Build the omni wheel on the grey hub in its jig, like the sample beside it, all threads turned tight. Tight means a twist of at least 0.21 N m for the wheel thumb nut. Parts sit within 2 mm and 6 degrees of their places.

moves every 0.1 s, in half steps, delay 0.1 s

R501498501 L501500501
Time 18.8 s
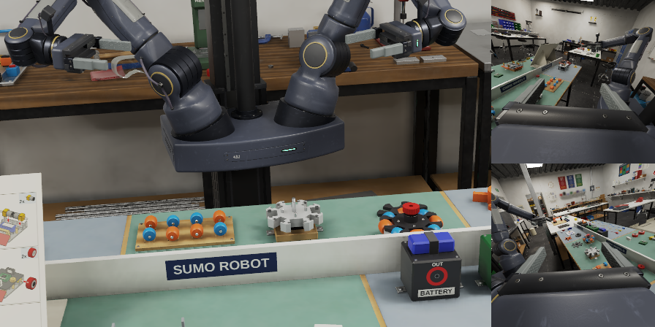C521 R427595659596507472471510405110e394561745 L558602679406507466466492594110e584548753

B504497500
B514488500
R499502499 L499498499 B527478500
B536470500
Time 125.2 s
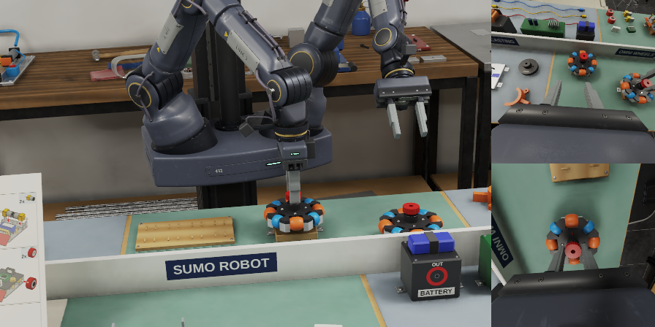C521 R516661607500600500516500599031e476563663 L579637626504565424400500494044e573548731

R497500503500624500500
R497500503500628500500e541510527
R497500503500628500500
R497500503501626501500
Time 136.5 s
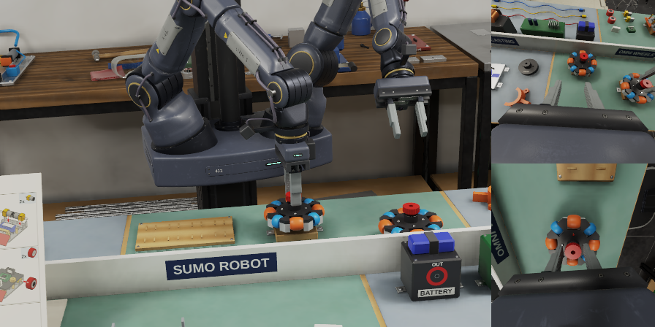C521 R516661607500600500462500592039e472564659 L579637626504565424400500494044e573548731

R497498500500376500500
R499498501500374500500e472506474
R499500501500376500497
R497500503500396500500
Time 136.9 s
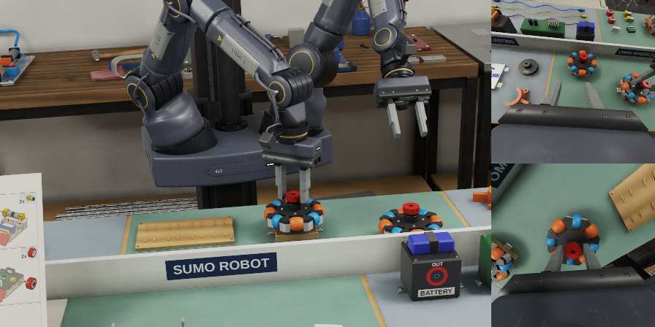C521 R516661607500600500404500529039e466565653 L579637626504565424400500494044e573548731

R497498503501422499500
R499498501501456499497
hold
R499500501500498500497
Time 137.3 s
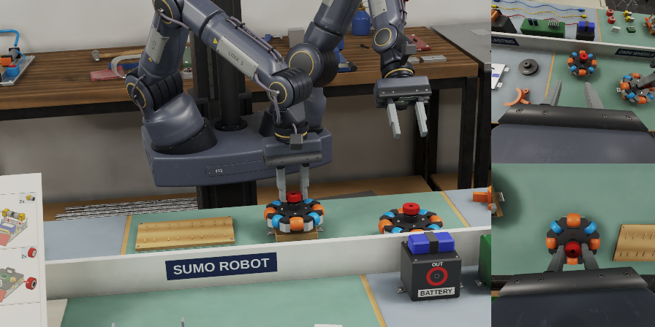C521 R516661607500600501402500482033e463566651 L579637626504565424400500494044e573548731

hold
R497498503499500499497
hold
R499498501500500500497
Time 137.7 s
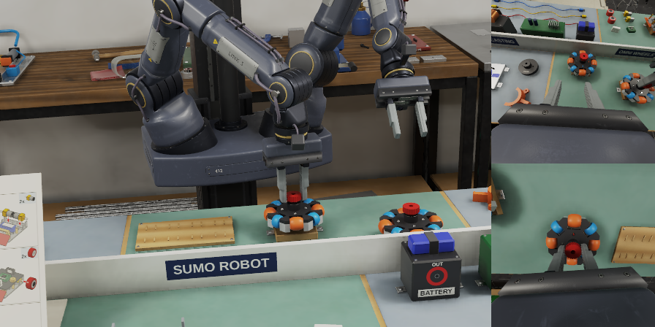C521 R516661607500600500402500482031e463566651 L579637626504565424400500494044e573548731

hold
hold
R497498503500528500500
R497498503500558500500e518494516
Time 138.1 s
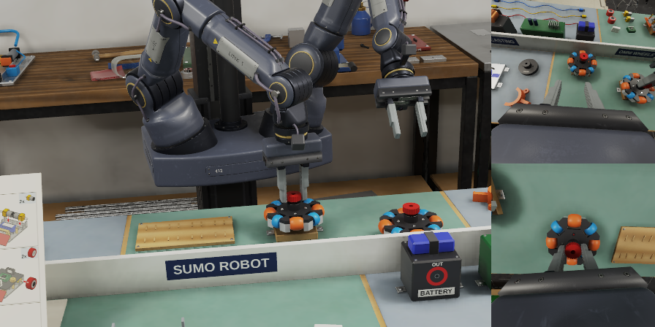C521 R516661607500600500401500483031e463565651 L579637626504565424400500494044e573548731

R497498503500590500500
R497500503500612500500
R497500503500622500500
R497500503500628500500
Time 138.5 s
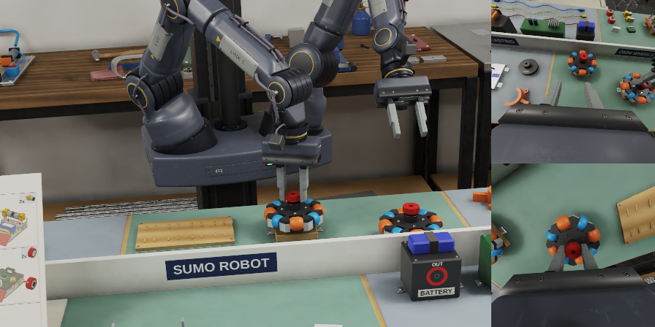C521 R516661607500600500412500547031e468564656 L579637626504565424400500494044e573548731

R497500503500628500500e538498527
R497500503500626500500
R497500503501626501500
R496500501501624501500
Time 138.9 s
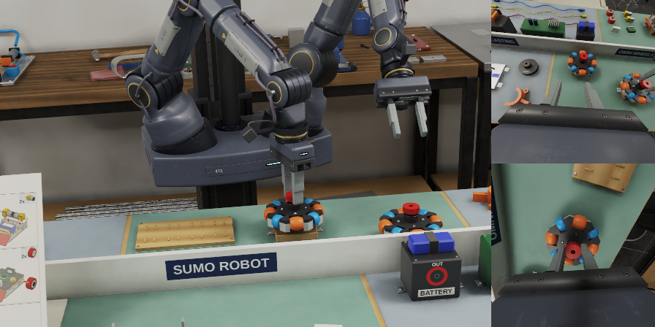C521 R516662607501600500482500598031e475563661 L579637626504565424400500494044e573548731

R497500503501626501500
R497500503500628500500e541508527
R497500503500624500500
R497500503501624501500
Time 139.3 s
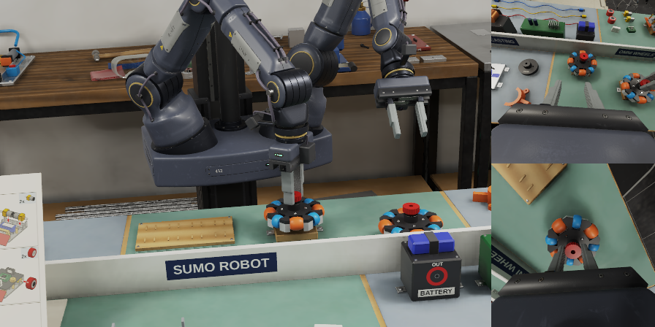C521 R516662607501600500558500582031e480564665 L579637626504565424400500494044e573548731

R497500503501628501500
R497500503500626500500e539518526
R497500503500624500500
R497500503500626500500
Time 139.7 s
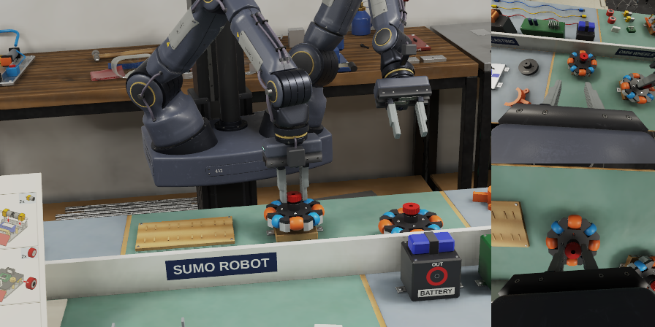C521 R516662607500600500600500507031e488566671 L579637626504565424400500494044e573548731

R497500503501626501500
R496500501501626501500e538526522
R496500501500626500500
R496500501500628500500
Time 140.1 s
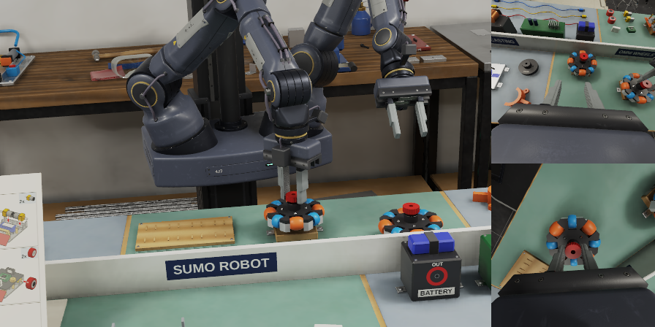C521 R516662607500600500560500420031e497572676 L579637626504565424400500494044e573548731

R497500503500626500500
R497500503501620501508e532532516
R497500503501602501500
R497500503500576500500
